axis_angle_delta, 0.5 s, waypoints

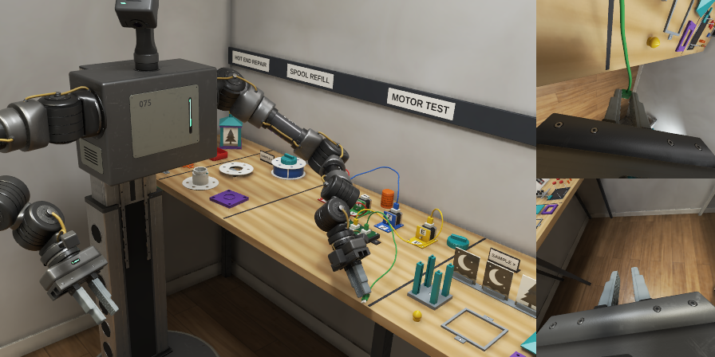R 508 -406 994, 74 20 -64, 26 -97 0, 22. L 676 192 856, 71 -21 -67, 67 -10 74, 16. Base. Camera 1293 -787 1615, -65 66 -38, 70 71 3

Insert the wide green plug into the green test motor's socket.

right position: 0.0 0.0 0.0
left position: -7.1 -1.4 13.6; rotation: 0.54 0.77 -0.33 0.2; gripper: 0.0
base: 0.0 0.0 0.0
